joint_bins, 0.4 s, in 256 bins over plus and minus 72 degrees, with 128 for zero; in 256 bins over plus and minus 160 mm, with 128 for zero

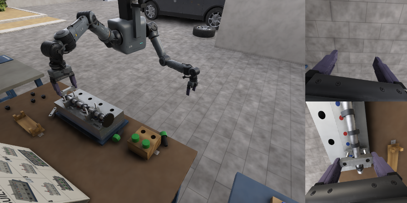R joints -33 139 -37 53 -24 75 -84, 390 -776 1051, 1 0 -100, 15 -99 0, 79. L joints 34 -4 -5 64 -1 -98 7, 615 183 667, 0 0 -100, 0 100 0, 94. Torso joints 277. Base. Camera 1196 -1005 1526, -53 59 -61, 74 67 1

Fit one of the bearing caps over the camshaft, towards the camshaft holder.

126 127 129 129 129 126 128 188 128 128 128 128 128 128 128 255 128 128 128 128
